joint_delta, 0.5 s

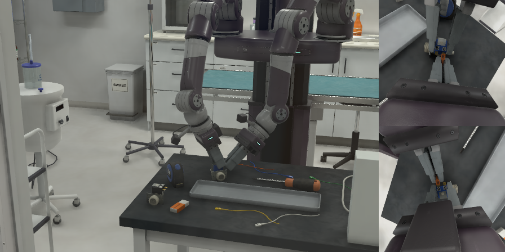R joints 0 70 34 50 29 46 -150, 448 -112 50, -26 35 -90, 81 59 -1, 27. L joints -29 60 65 51 153 41 2, 419 -86 32, 41 -57 -71, -81 -58 0, 9. Torso joints 875. Base. Camera 1909 229 631, -91 -27 -30, -29 96 0

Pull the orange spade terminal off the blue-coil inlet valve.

R500503500498500498498490 L503497503502497508500515 B500500500
